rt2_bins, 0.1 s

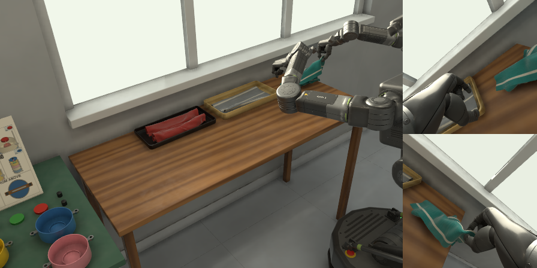R 667 -186 137, 15 0 -99, 99 0 15, 0, tips 16 39 123, 16 54 124, 7 46 63, -10 43 56, -22 42 51. L 686 80 106, 14 0 -99, -99 0 -14, 28, tips 15 -17 124, 15 -77 126, 6 -44 74, -10 -41 66, -21 -39 59. Base. Camera -550 1330 937, 71 -44 -55, -56 -83 -6

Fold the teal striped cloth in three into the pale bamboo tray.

0 128 128 128 128 128 128 255 128 128 128 128 128 128 128 128 128 128 128 128 128 128 128 135 119 126 128 130 130 179 128 128 128 128 128 128 128 128 128 128 128 128 128 128 128 128 128 128
